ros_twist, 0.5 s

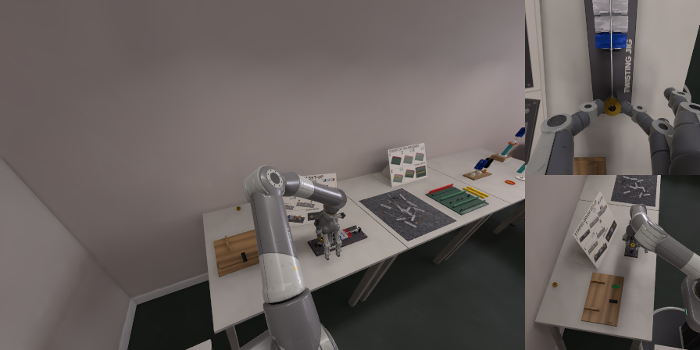R 399 -426 73, 0 0 -100, -98 19 0, 24, tips 0 -25 176, 30 94 176, 0 22 178, -30 95 176. Camera 20 116 850, 75 -38 -55, -45 -89 0

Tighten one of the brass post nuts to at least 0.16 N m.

twist: {linear: {x: 0.002, y: 0.000, z: 0.000}, angular: {x: 0.00, y: 0.00, z: -1.22}}
gripper: {position: 0.009}
thumb: {thumb_x: 0.000, thumb_y: 0.000, thumb_z: 0.000}
index: {index_x: 0.000, index_y: 0.000, index_z: 0.000}
middle: {middle_x: 0.000, middle_y: 0.000, middle_z: 0.000}
ring: {ring_x: 0.000, ring_y: 0.000, ring_z: 0.000}
